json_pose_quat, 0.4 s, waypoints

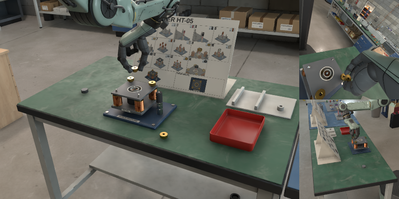R 594 195 146, 1 1 -100, -68 73 0, 17, tips 19 37 148, 30 72 150, 8 73 149, -13 52 67. Base. Camera -84 -589 565, 61 64 -47, 71 -71 -5
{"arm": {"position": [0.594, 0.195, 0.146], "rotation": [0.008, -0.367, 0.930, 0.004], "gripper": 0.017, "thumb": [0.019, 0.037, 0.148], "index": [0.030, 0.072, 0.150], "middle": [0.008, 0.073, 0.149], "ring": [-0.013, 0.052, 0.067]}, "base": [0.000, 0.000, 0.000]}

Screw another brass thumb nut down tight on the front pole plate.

{"arm": {"position": [0.591, 0.182, 0.149], "rotation": [0.003, -0.411, 0.912, 0.000], "gripper": 0.002, "thumb": [0.021, 0.044, 0.146], "index": [0.030, 0.068, 0.149], "middle": [0.007, 0.069, 0.148]}, "base": [0.000, 0.000, -0.001]}
